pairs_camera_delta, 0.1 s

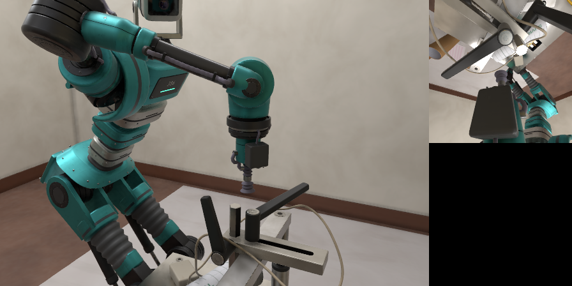R 55 80 637, 1 96 28, -93 11 -35, 40. Camera 1134, 1 -96 -29

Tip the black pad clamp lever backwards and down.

position x=-48 y=+2 z=-20 rotation rx=+0.2 ry=+4.2 rz=+1.8
